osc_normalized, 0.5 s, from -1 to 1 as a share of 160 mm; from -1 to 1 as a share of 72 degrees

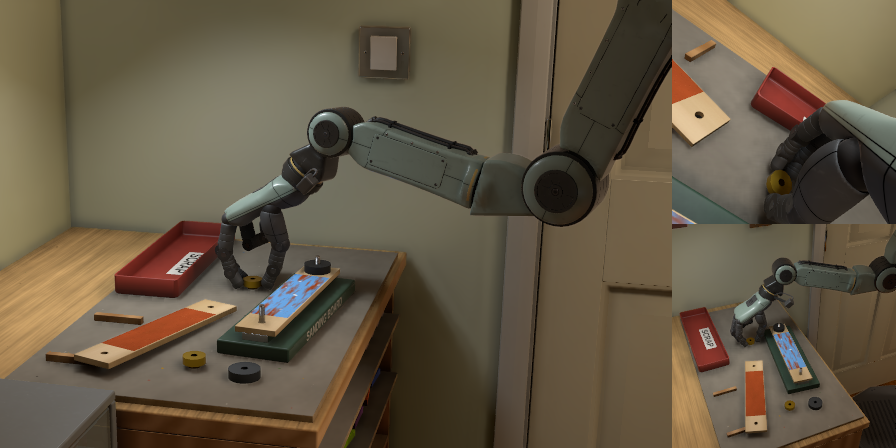R 679 66 878, 0 0 -100, 98 19 0, 26, tips 19 33 148, 31 78 150, 8 79 150, -13 51 67. Camera -190 1415 1407, 46 -85 -27, -88 -48 2

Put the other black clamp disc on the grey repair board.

[-0.034, -0.009, 0.216, 0.000, 0.000, 0.000, 0.18, -0.001, -0.061, 0.006, 0.000, 0.063, 0.000, 0.000, 0.057, 0.000, 0.000, -0.016, 0.068]
